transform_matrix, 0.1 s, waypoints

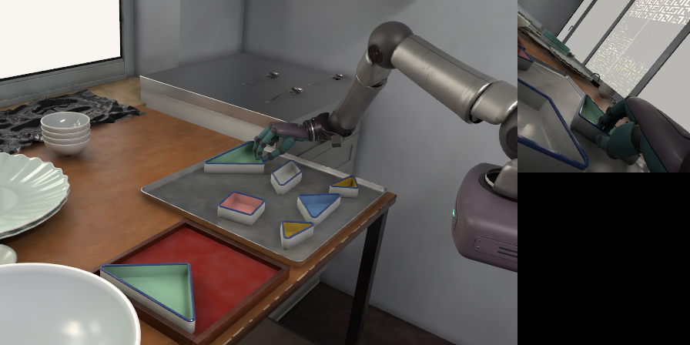R 659 -224 851, 50 34 -80, 66 44 61, 2, tips 15 39 124, 23 56 125, 7 56 125, -9 40 61, -21 39 55. Base. Camera 166 1031 1435, 33 -84 -42, -91 -40 8
matrix: -0.554 0.662 0.504 0.659 0.832 0.440 0.337 -0.224 0.001 0.607 -0.795 0.851; gripper: 0.002; thumb: 0.015 0.039 0.124; index: 0.023 0.056 0.125; middle: 0.007 0.056 0.125; ring: -0.009 0.040 0.061; little: -0.021 0.039 0.055
base: 0.000 0.000 0.000

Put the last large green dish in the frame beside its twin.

matrix: -0.562 0.656 0.504 0.658 0.827 0.445 0.343 -0.213 0.000 0.610 -0.793 0.896; gripper: 0.000; thumb: 0.017 0.051 0.119; index: 0.022 0.049 0.122; middle: 0.006 0.050 0.122; ring: -0.010 0.040 0.059; little: -0.021 0.039 0.053
